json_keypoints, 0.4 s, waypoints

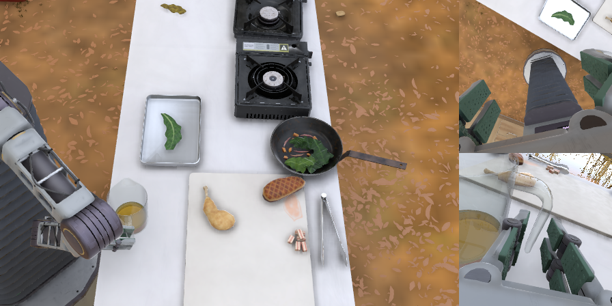R 184 -489 79, 75 -54 -37, -59 -81 0, 28. L 508 -21 701, 0 0 -100, 0 -100 0, 112. Camera -183 -1194 1598, 43 38 -82, 71 -71 4
{"right": {"points": [93.6, -423.2, 122.8, 198.1, -469.2, 78.8, 170.2, -507.9, 78.8]}, "left": {"points": [508.5, -21.7, 820.6, 508.2, -87.5, 700.5, 508.1, 44.5, 700.7]}}

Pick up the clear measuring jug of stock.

{"right": {"points": [106.8, -432.8, 117.3, 211.4, -478.3, 72.9, 183.5, -517.1, 72.8]}, "left": {"points": [508.2, -21.4, 820.7, 508.0, -87.3, 700.7, 507.9, 44.7, 700.8]}}
